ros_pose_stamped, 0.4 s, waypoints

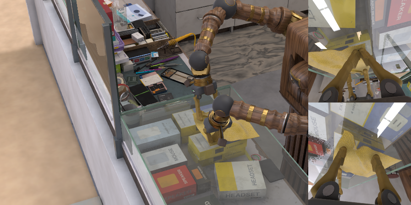R 526 -13 159, -5 34 -94, -99 -15 0, 67. L 571 117 156, 0 -34 -94, 100 0 0, 0. Camera 1175 1350 1365, -24 -76 -61, -94 34 -5
right_pose: {position: {x: 0.5260, y: -0.0128, z: 0.1593}, orientation: {x: -0.747, y: 0.641, z: 0.132, w: 0.112}}
right_gripper: {position: 0.0669}
left_pose: {position: {x: 0.5714, y: 0.1169, z: 0.1562}, orientation: {x: 0.695, y: 0.697, z: -0.124, w: 0.123}}
left_gripper: {position: 0.0000}

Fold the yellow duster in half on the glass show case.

right_pose: {position: {x: 0.5347, y: -0.0058, z: 0.1561}, orientation: {x: -0.782, y: 0.599, z: 0.139, w: 0.104}}
right_gripper: {position: 0.0935}
left_pose: {position: {x: 0.5808, y: 0.1328, z: 0.1533}, orientation: {x: 0.695, y: 0.698, z: -0.123, w: 0.123}}
left_gripper: {position: 0.0001}
